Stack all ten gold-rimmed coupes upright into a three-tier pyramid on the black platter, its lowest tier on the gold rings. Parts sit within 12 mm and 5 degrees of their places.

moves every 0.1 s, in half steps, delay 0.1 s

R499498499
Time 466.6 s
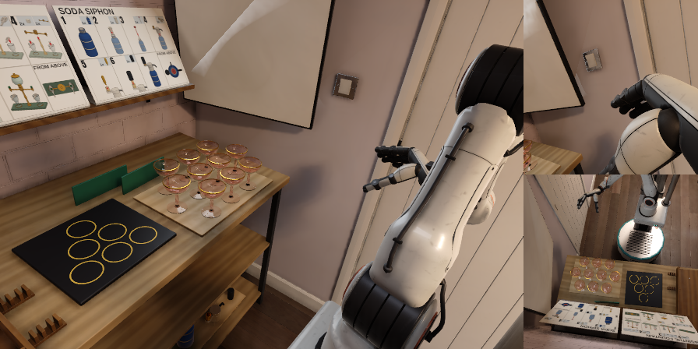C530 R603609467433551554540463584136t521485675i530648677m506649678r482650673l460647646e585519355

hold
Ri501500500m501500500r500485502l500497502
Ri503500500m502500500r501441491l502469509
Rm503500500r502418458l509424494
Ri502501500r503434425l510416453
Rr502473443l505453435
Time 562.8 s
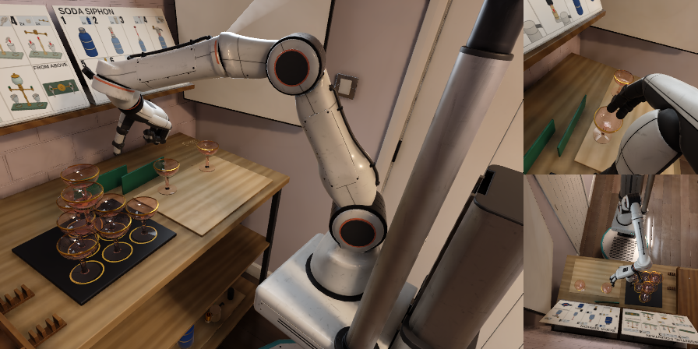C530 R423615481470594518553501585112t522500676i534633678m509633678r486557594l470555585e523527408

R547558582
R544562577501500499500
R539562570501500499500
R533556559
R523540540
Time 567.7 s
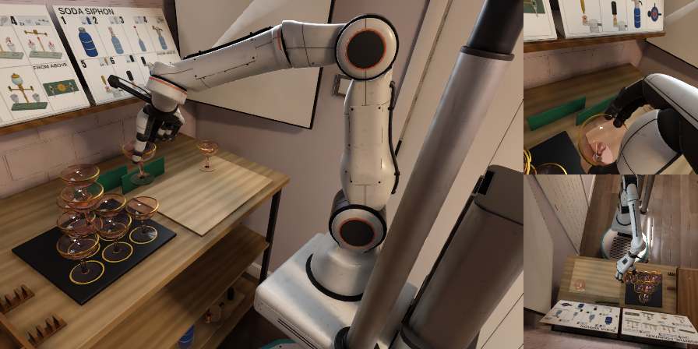C530 R428607455466594496487499599078t521515677i534615678m509612678r486560579l469560572e553515398

R483488407497468500500
R481510422497474500500
R481526437497480500500
R488530462497488500500
R495522482
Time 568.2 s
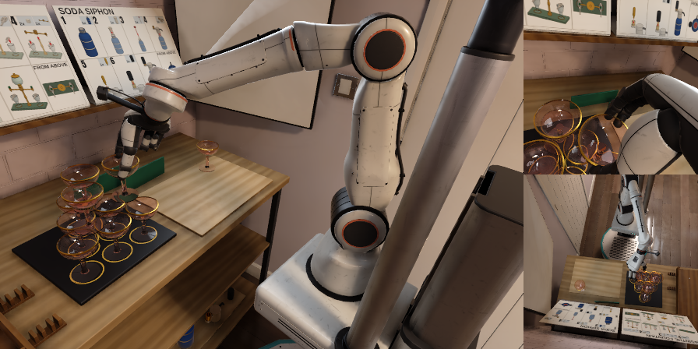C530 R423610436468594489466500594078t521515677i534615678m509612678r486560579l469560572e555515396

R501512496
hold
hold
hold
hold
hold
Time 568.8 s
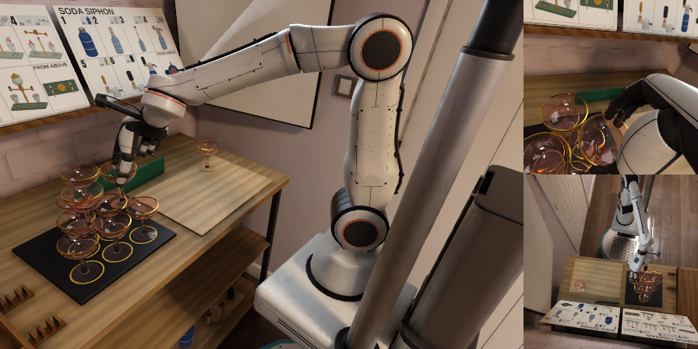C530 R423611435468594488465500594078t521515677i534615678m509612678r486560579l469560572e554515396

R503498503
hold
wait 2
R501508499
R500518497
R498524496499500501500
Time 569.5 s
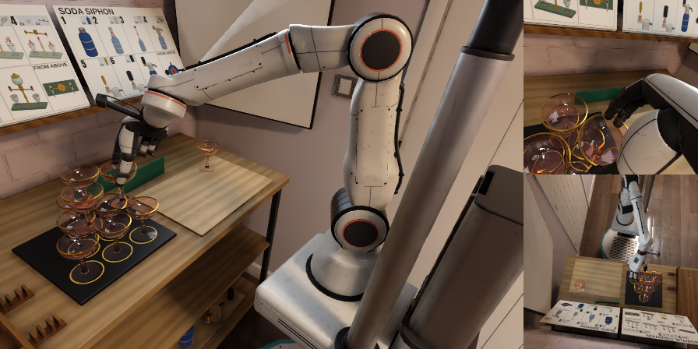C530 R423612435468594488465500594078t521515677i534615678m509612678r486560579l469560572e553515396

R497520497
R499516499
R503510500
hold
hold
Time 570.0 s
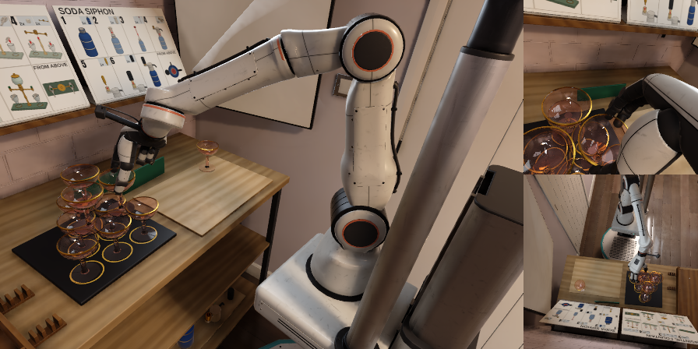C530 R422617434467594487465501594078t521515676i534615678m509612678r486560579l469560572e551515397

R503502500
hold
Rt500510500i500495500m500495499r500501500
Rt500503500i500498500m500498500r500501500
R501500501t500499500i500501500m500501500r500499500
Rt500499500r500499500
Rt500499500i500502500m500502500
Rt500498500i500503500m500503500
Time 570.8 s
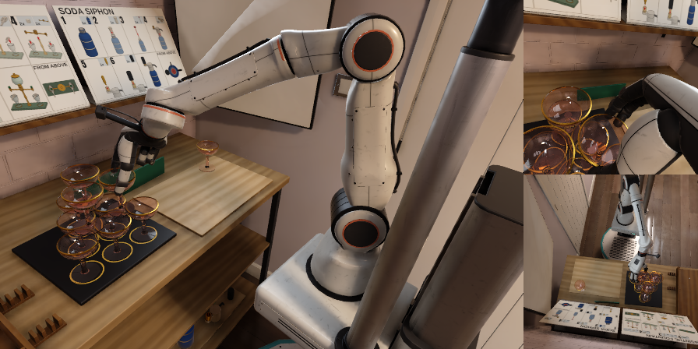C530 R422618434467594487465501594081t521512677i534616678m509614678r486560580l469560572e551515397

Rt500495500i500506500m500507500r500500502l500499502
Rt500491500i500510500m500513500r500499502
R503496500t500487500i500514500m500516500r500498508l501497507
R503484500t500492500r500498506l502496506
R504472501l501498507
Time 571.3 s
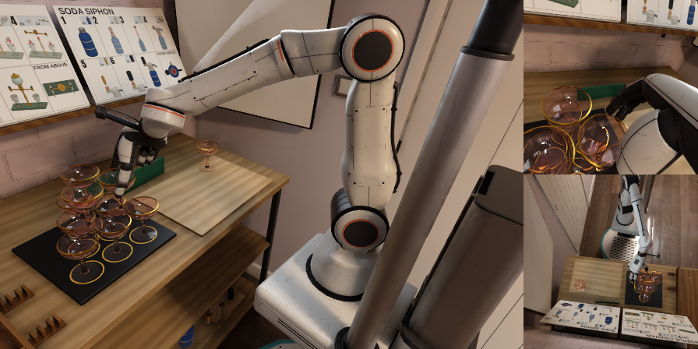C530 R422617434467594487465501594111t521499677i534632678m509632678r486558587l469556579e551515396

R508456509500502500500r500500503l501500505
R513448525500506500500r500500503
R523450553500514500500r500500503l500500502
R533462577500522500500r500500503
R538480590500526500500r500500503l500500501
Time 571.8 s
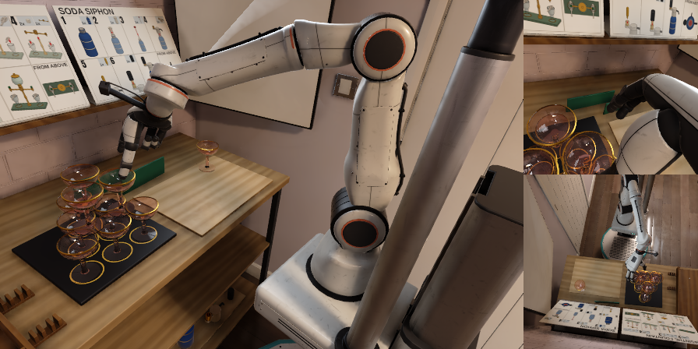C530 R426605445466594491475501597113t521499677i534633678m509633678r486557591l469555584e556514396

R539498597501528501500
R539512597501528501500
R539520597501532499500
R536522594501532499500
R538522596503534500500
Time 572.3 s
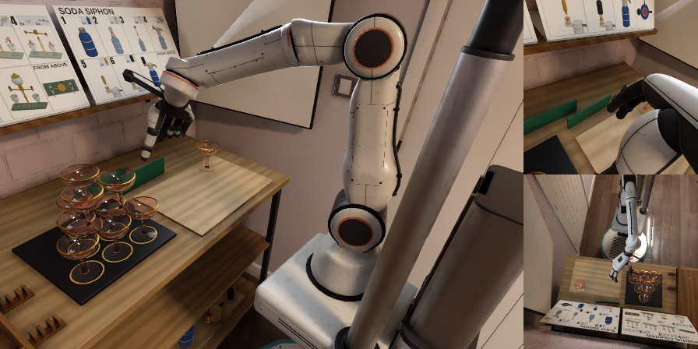C530 R435607469465593499500501600113t521499677i534634678m509633678r486558593l469556585e554515399

R539522597503536500500
R536520594503534500500
R536522594503534500500
R538524596503536500500
R539524597503536500500
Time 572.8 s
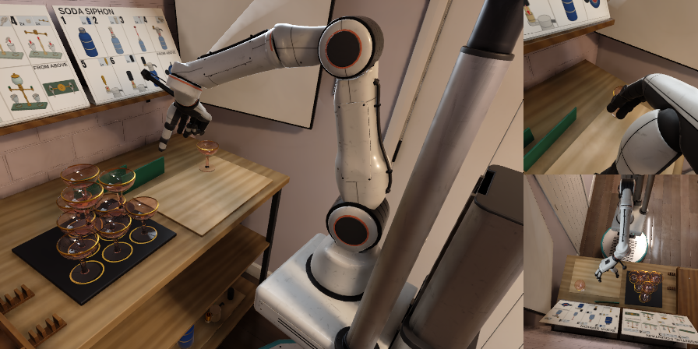C530 R446614498466593511534501594113t521499677i534634678m509633678r486558593l469556585e543518408

R539522594503536500500
R538524593503534500500
R536528594503534500500
R536532594503532500500
R532536590503530500500
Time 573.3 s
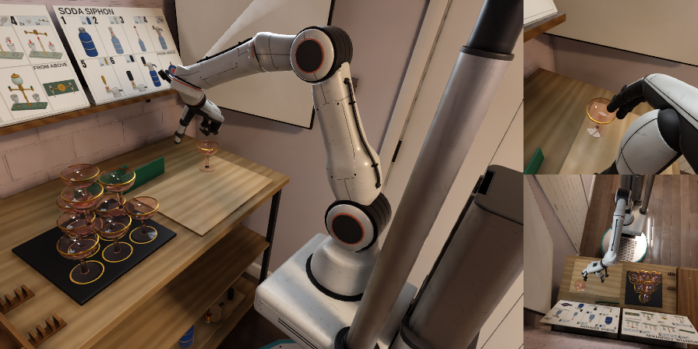C530 R455620522471593521559501581113t521499677i534634678m509633678r486558593l469556585e535524418

R532540587503528500500
R530544586503528500500
R529544579501524501500
R524538567501518501500
R517528544
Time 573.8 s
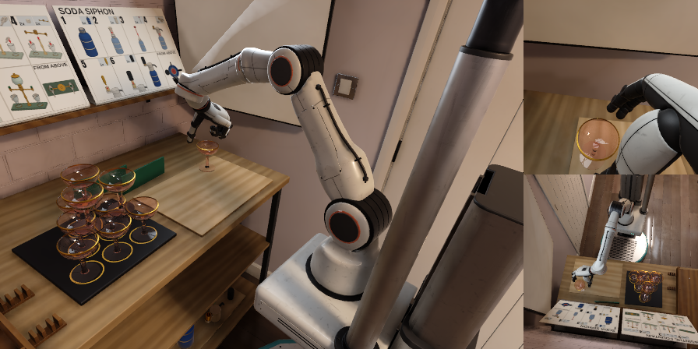C530 R463631546476593527577501564113t521499677i534634678m509633678r486558593l469556585e526536434

R510520522
R505508507
R501502501501500499500
hold
hold
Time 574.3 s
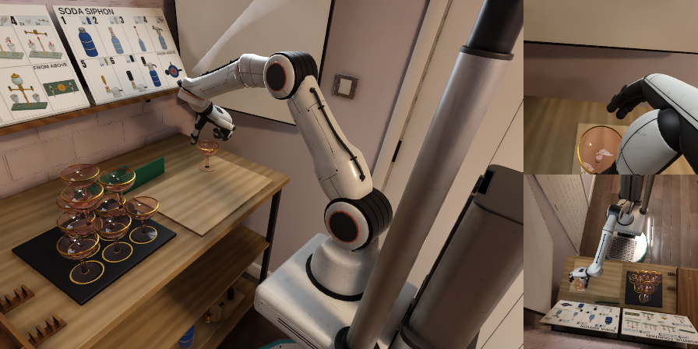C530 R465635551478593528578500562113t521499677i534634678m509633678r486558593l469556585e524540439

hold
hold
R501496496
hold
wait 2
R501512499t500503500i500498500m500497500
